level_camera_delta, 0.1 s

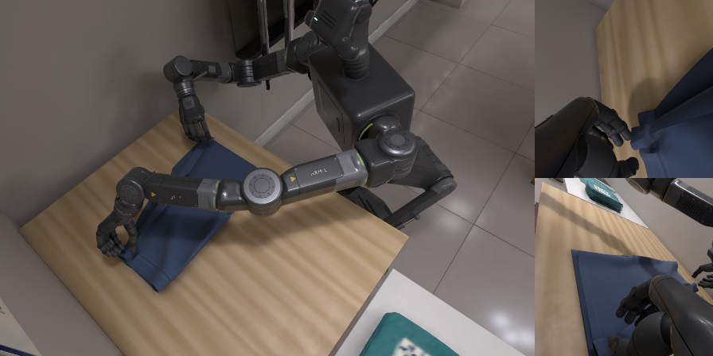R -261 881 821, 18 97 -17, 22 -21 -95, 23, tips 15 27 124, 21 65 125, 4 65 125, -13 65 122, -28 67 109. L -442 881 416, 8 87 -49, 98 -16 -12, 22, tips 15 -28 124, 21 -64 125, 4 -65 125, -13 -64 121, -28 -65 109. Base. Camera 1110, -5 81 58, 100 6 0

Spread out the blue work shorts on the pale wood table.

R502484488497505502507t500497500i500504500m500504500r500505500l500505500 L510482501506496504507t500503500i500496500m500496500r500495500l500494500 B500500500
